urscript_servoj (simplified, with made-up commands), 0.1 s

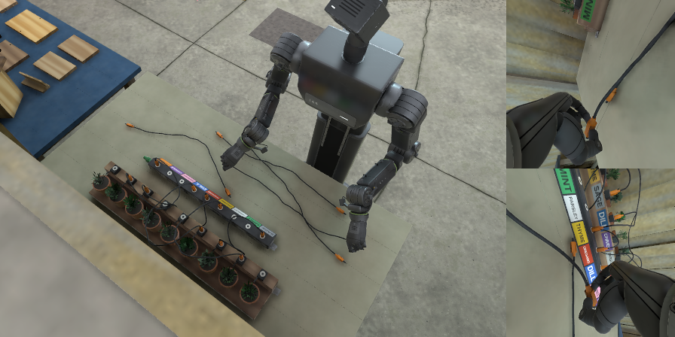R joints -26 18 -10 128 -27 -64 8, 364 -281 55, 12 -53 -84, 99 12 7, 3, tips 15 27 90, 15 49 91, 6 37 53, -8 34 48, -18 34 43. L joints -24 12 -3 126 -29 -66 7, 362 317 55, 2 55 -84, -100 -5 -6, 3, tips 15 -27 90, 16 -49 91, 6 -37 53, -8 -34 49, -18 -34 43. Torso joints 824. Base. Camera 908 244 1314, -41 -29 -87, -58 81 0
right: servoj([-0.4497, 0.3092, -0.1783, 2.2325, -0.4782, -1.1130, 0.1425])
right: rq_move(244)
right: set_thumb([0.015, 0.027, 0.090])
right: set_index([0.015, 0.049, 0.091])
right: set_middle([0.006, 0.037, 0.053])
right: set_ring([-0.008, 0.034, 0.048])
right: set_little([-0.018, 0.034, 0.043])
left: servoj([-0.4255, 0.2050, -0.0582, 2.2050, -0.4991, -1.1572, 0.1183])
left: rq_move(244)
left: set_thumb([0.015, -0.027, 0.090])
left: set_index([0.016, -0.049, 0.091])
left: set_middle([0.006, -0.037, 0.053])
left: set_ring([-0.008, -0.034, 0.049])
left: set_little([-0.018, -0.034, 0.043])
set_torso([0.824])
set_base([0.000, 0.000, 0.0000])

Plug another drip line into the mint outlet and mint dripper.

right: servoj([-0.4027, 0.2698, -0.1137, 2.2970, -0.3545, -1.1555, 0.1896])
right: rq_move(255)
right: set_thumb([0.016, 0.033, 0.088])
right: set_index([0.016, 0.044, 0.090])
right: set_middle([0.006, 0.038, 0.052])
left: servoj([-0.3687, 0.2062, -0.0250, 2.2737, -0.3697, -1.2249, 0.1910])
left: rq_move(255)
left: set_thumb([0.015, -0.034, 0.087])
left: set_index([0.016, -0.045, 0.089])
left: set_middle([0.006, -0.038, 0.053])
left: set_ring([-0.008, -0.035, 0.048])
set_base([0.000, 0.000, -0.0001])
